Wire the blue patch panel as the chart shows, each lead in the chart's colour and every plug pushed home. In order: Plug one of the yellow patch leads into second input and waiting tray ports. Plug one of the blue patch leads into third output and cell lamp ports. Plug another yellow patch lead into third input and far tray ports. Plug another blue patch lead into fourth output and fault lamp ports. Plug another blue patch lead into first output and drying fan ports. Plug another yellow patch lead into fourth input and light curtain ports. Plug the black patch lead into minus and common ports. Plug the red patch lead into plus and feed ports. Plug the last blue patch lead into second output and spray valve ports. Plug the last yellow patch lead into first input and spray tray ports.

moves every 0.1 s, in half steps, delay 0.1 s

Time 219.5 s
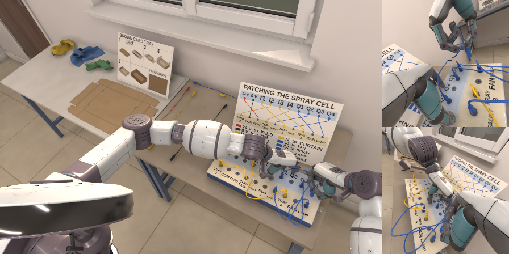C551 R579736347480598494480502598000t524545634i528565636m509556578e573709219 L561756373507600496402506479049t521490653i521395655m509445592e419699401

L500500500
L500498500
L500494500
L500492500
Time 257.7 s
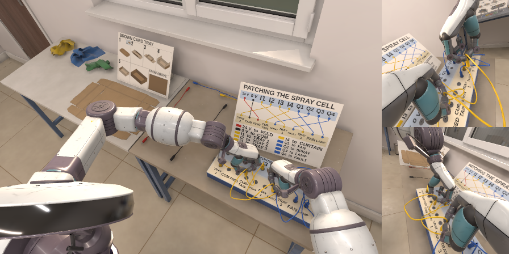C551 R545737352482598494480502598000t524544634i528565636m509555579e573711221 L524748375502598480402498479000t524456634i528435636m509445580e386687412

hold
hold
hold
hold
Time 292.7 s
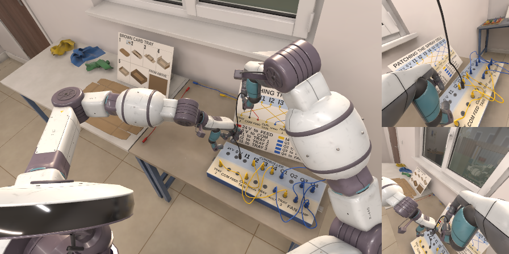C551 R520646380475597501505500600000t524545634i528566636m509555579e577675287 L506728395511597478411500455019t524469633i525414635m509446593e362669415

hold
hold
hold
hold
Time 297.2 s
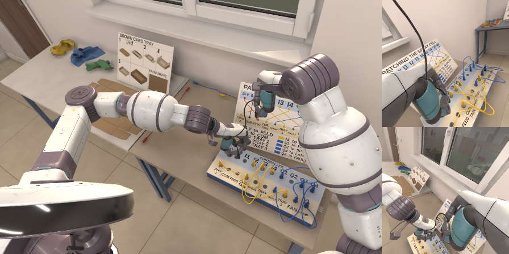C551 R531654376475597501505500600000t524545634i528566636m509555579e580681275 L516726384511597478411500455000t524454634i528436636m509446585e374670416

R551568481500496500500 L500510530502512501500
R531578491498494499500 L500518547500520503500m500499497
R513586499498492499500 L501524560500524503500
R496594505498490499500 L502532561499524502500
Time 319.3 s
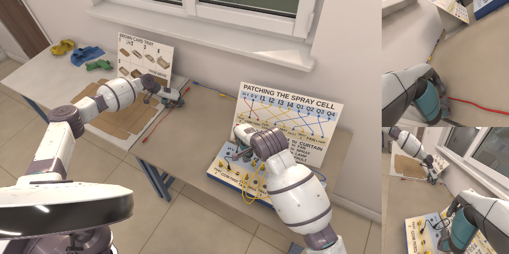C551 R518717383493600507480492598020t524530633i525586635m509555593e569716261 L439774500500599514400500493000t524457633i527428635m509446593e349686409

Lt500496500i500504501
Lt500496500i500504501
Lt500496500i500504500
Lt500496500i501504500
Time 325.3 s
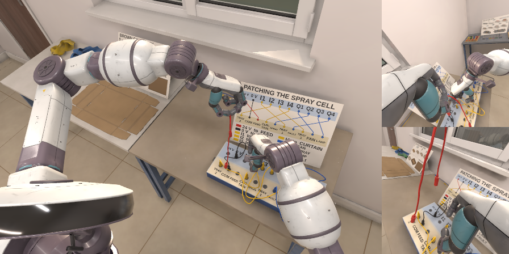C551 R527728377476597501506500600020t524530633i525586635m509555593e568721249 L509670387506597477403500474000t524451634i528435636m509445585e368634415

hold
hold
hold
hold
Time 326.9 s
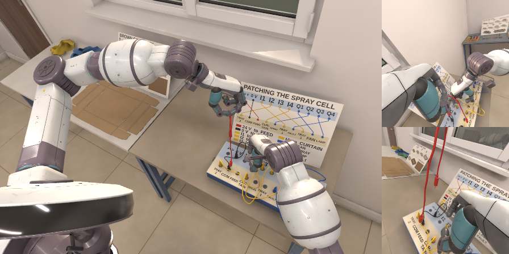C551 R527728377476597501506500600020t524530633i525586635m509555593e568721249 L509670387506597477403500474000t524451634i528435636m509445585e368634415

hold
hold
hold
hold
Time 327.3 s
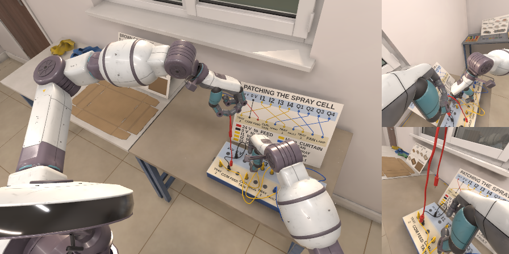C551 R527728377476597501506500600020t524530633i525586635m509555593e568721249 L509670387506597477403500474000t524451634i528435636m509445585e368634415

R493500500
R483502500500500503500
R470502500
R460502501
R457502501499500502500
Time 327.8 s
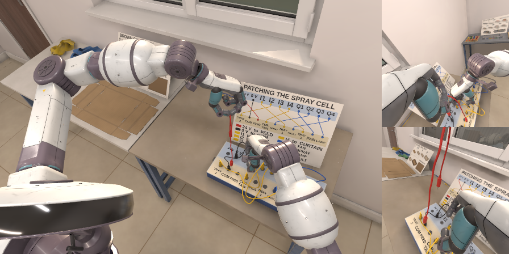C551 R524728377474597501506500600020t524530633i525586635m509555593e567722250 L509670387506597477403500474000t524451634i528435636m509445585e368634415

R459502502
R469500502
R480500500
hold
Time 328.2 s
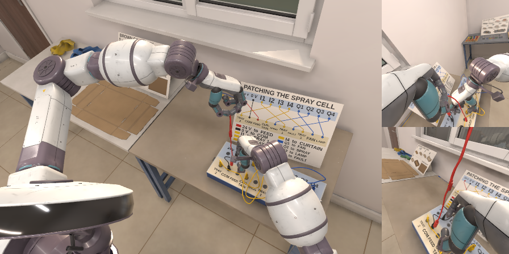C551 R515728378474596501506501600020t524530633i525586635m509555593e565724253 L509670387506597477403500474000t524451634i528435636m509445585e368634415

hold
hold
R496500502t500503500i500497500
R490500503t500505500i500496500
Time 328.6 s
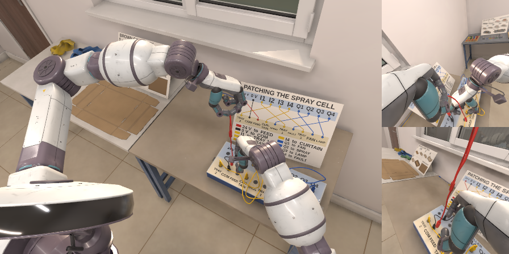C551 R514728378474596501506501600020t524530633i525586635m509555593e564724254 L509669387506597477403500474000t524451634i528435636m509445585e368634415

R484502505i500496500
R479502505i500496500
R482500501i500496500
R487500501t500501500i501496500
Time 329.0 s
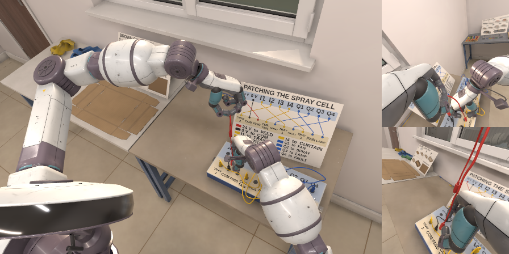C551 R511729379474596501506501600012t524535633i526581635m509555593e563725256 L509670387506597477403500474000t524451634i528435636m509445585e368634415

Rt500502500i501496500
Rt500503500i500496500
Rt500503500i500496500
Rt500503500i500496501
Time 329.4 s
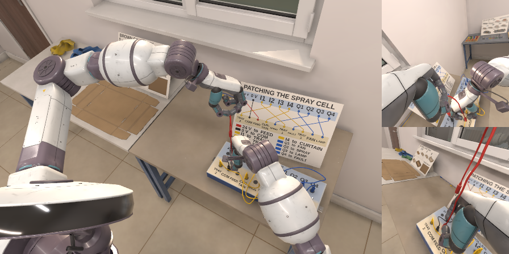C551 R510729379474596501506501600007t524538633i526576635m509555593e563726256 L509670387506597477403500474000t524451634i528435636m509445585e368634415

Rt500503500i501496501
Rt500504500i501495500
Rt500504500i501495500
Rt500504500i500495500
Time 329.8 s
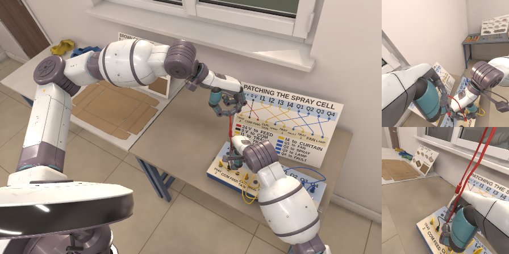C551 R510729379474596501506501600000t524542633i528570636m509555593e563726256 L509670387506597477403500474000t524451634i528435636m509445585e368634415

Rt500504500i500495500
Rt500504500
Rt500504500i501495499
Rt500505499
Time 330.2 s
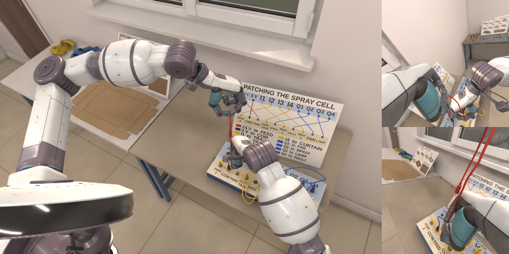C551 R510729379474596501506501600000t524545634i528566636m509555593e563726256 L509670387506597477403500474000t524451634i528435636m509445585e368634415

Rt500501499i500498499
R500498500t500504497i501496497m500500498
R506492495t500506497i501494496m500499496 L493500502
R514480491 L485502507
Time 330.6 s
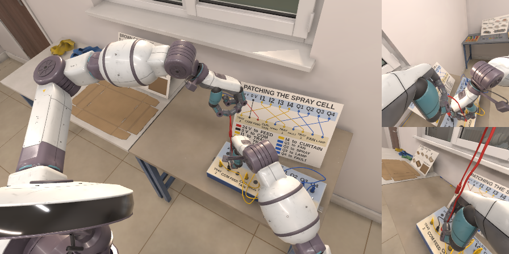C551 R510728379474596501506501600000t524545634i528566636m509555592e563726256 L509670387506597477403500474000t524451634i528435636m509445585e368634415

R526464484m500500496 L473506513
R533450479m500500496 L461510519
R536432482m500500496 L454512523500498500500e449510495
R533418485m500500496 L451516523500496500500e449508492
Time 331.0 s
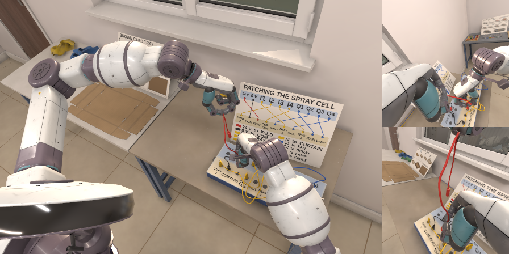C551 R516720375474596501506500600000t524545634i528566636m509554587e566722254 L502671390507597477403500474000t524451634i528435636m509445585e362637415

R525406493 L459522519499490502500e456508493
R516402502m500500496 L469530515499484502500e462506495
R514398508 L484532508500480500500e476504495
R511400508m500500497 L493532502500478500500
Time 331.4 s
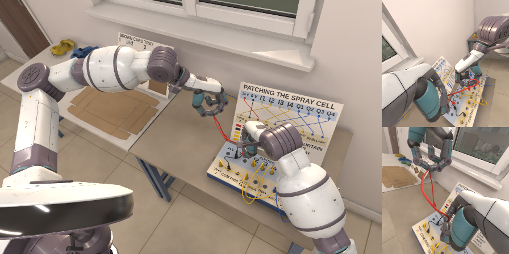C551 R521697374474596501506500600000t524545634i528566636m509554581e572710261 L494677394509597477407500464000t524451634i528435636m509445585e351639413

R509398509m500501498 L501524498500482500500
R509398509 L501516498502488501500
R506398509 L501508498
R501400508 L501502498500498500500
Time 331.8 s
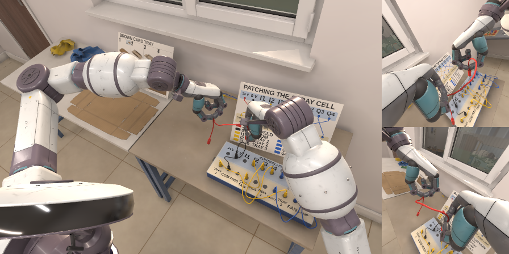C551 R523675376474596501506500600000t524545634i528566636m509555579e575698273 L495681394511597478411500455000t524451634i528435636m509445585e351639413

R496400509 L500500500
R490402510
R485412511e507432542
R487426511e514422518
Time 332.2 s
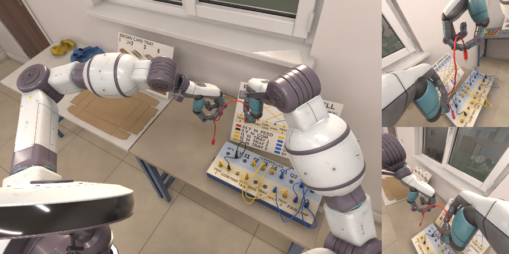C551 R521656378473596501506501600000t524545634i528566636m509555579e576688282 L495681394511597478411500455000t524451634i528435636m509445585e351639413

R491446506e511440508
R493464502502500501500e504468508
R496484502
hold
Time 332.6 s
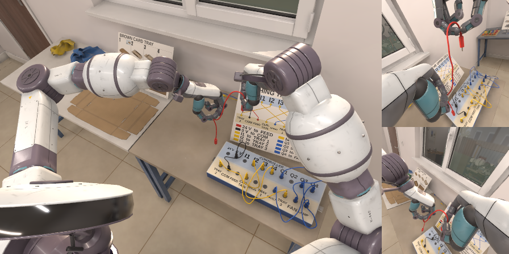C551 R519646379474596501506500600000t524545634i528566636m509555579e577675286 L494681394511597478411500455000t524451634i528435636m509445585e351639413

R502500501
hold
hold
hold
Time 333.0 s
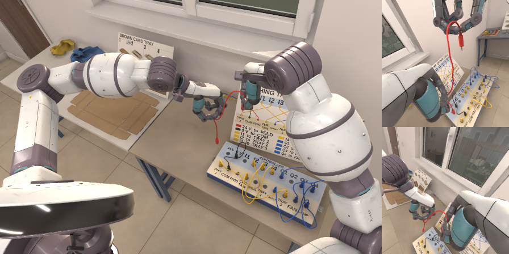C551 R519646379473596501506500600000t524545634i528566636m509555579e577675286 L495681394511597478411500455000t524451634i528435636m509445585e351639413

hold
hold
hold
L500502500t500501499i500497500m500500502
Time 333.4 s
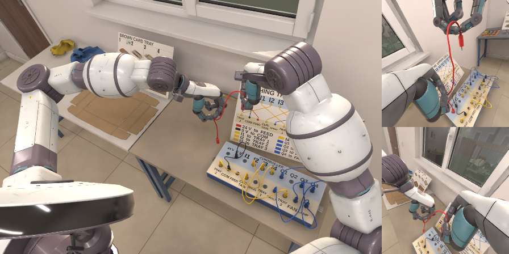C551 R519646379473596501506500600000t524545634i528566636m509555579e577675285 L495681394511597478411500455000t524451634i528435636m509445585e351639413

Lt500511499i499487500m500500503
Lt500518500i498481500
Lt500517501i498484500m500500506
hold
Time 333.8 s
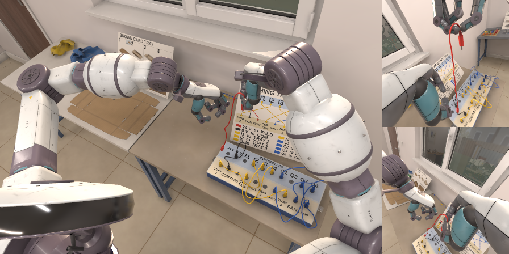C551 R519646379473596501506500600000t524545634i528566636m509555579e577675285 L495681394511597478411500455011t524464634i526419636m509445588e351639413

Lt500503499
hold
hold
hold
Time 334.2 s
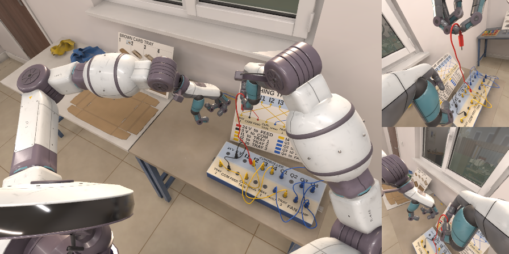C551 R519646379473596501506500600000t524545634i528566636m509555579e577675285 L495681394511597478411500455019t524469633i525414636m509446593e351639413

L500502500
L500504500
L500508500
L503520502
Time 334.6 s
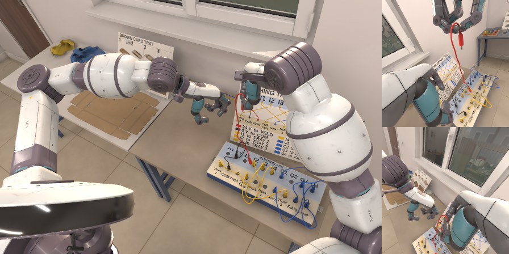C551 R519646379473596501506500600000t524545634i528566636m509555579e577675285 L495682394511597478411500455019t524469633i525414636m509446593e351640413

L508534506
L513554509e509518504
L517568510
L519580509
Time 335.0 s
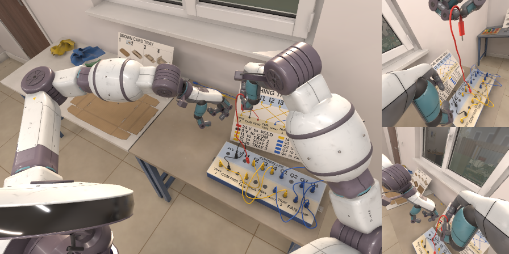C551 R519646379473596501506500600000t524545634i528566636m509555579e577675286 L497691395511597478411500455019t524469633i525414636m509446593e352642413

L519582509
L516584505e514534505
L517580497
L518574493
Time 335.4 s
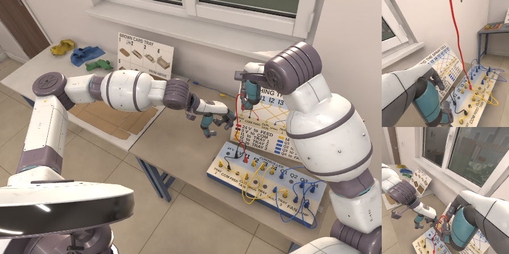C551 R519646379473596501506500600000t524545634i528566636m509555579e577675285 L501710396511597478411500455019t524469633i525414636m509446593e357652415

L517574490
L514564491e518530503
L511554491e516524502
L508538496e512518501
